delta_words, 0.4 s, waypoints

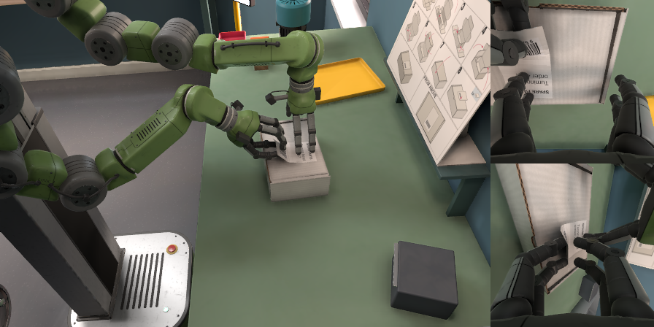R 31 700 736, 75 65 8, 65 -76 6, 10, tips 18 -16 146, 18 10 144, -18 10 144, -18 -15 146. L 95 721 814, 0 100 5, -10 -5 99, 126, tips 18 74 147, 18 -74 146, -18 -74 146, -18 74 147. Base. Camera 1633, -6 72 69, 100 8 0

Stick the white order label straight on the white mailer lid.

R left 18 up 4 near 2 tipaway 0 open 1t500500501i500504502m500504502r500500500 L left 3 down 9 away 2 tipaway 2 close 9t500501500i500511504m500500500r500500500 B500500500
